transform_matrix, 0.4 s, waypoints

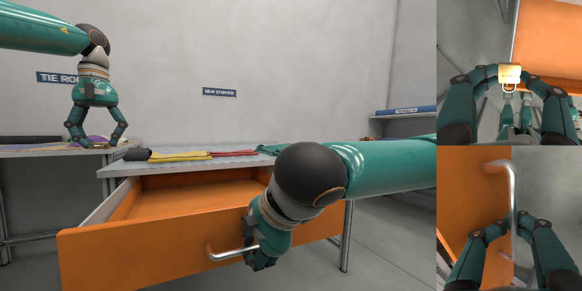R 434 -174 49, 54 0 -84, -84 0 -54, 0, tips 0 0 143, 12 3 145, -12 3 145. L 620 149 268, 0 -1 -100, 6 -100 1, 34, tips 0 26 145, 12 -25 146, -12 -25 146. Base. Head -17 6. Camera 180 -27 294, 95 -29 -10, -30 -96 0
right matrix: -0.002 -0.842 0.539 0.434 -1.000 0.003 0.002 -0.174 -0.004 -0.539 -0.842 0.049; gripper: 0.000; thumb: 0.000 0.000 0.143; index: 0.012 0.003 0.145; middle: -0.012 0.003 0.145
left matrix: 0.998 0.059 -0.004 0.620 0.059 -0.998 -0.012 0.149 -0.005 0.012 -1.000 0.268; gripper: 0.034; thumb: 0.000 0.026 0.145; index: 0.012 -0.025 0.146; middle: -0.012 -0.025 0.146
base: 0.000 0.000 0.000
head: -0.300 0.099

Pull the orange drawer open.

right matrix: 0.003 -0.839 0.543 0.432 -1.000 0.005 0.013 -0.174 -0.014 -0.543 -0.839 0.052; thumb: 0.000 0.019 0.130; index: 0.012 -0.014 0.135; middle: -0.012 -0.012 0.136
left matrix: 0.998 0.060 0.000 0.620 0.060 -0.998 -0.012 0.148 0.000 0.012 -1.000 0.268; gripper: 0.020; thumb: 0.000 0.000 0.136; index: 0.012 -0.003 0.138; middle: -0.012 -0.004 0.138
base: -0.007 0.000 0.000
head: -0.299 0.101
